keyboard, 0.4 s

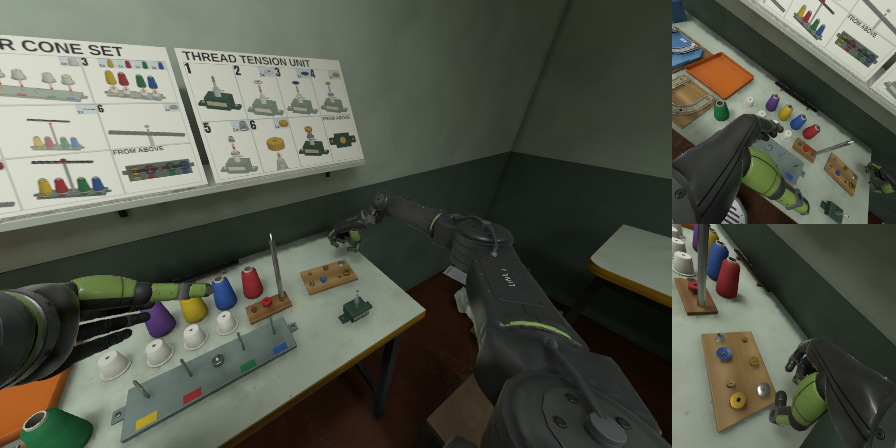R 23 468 622, -13 99 -9, -92 -8 39, 18, tips 17 24 106, 17 70 108, 6 43 74, -10 40 66, -22 39 59. L -207 216 198, 42 58 69, 90 -36 -25, 96, tips 15 12 123, 21 -106 124, 4 -106 125, -13 -107 122, -28 -104 102. Base. Camera 1321, 0 51 86, 100 0 0

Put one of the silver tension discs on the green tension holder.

R> a4 f18 w3 i1 q6 l3 x1
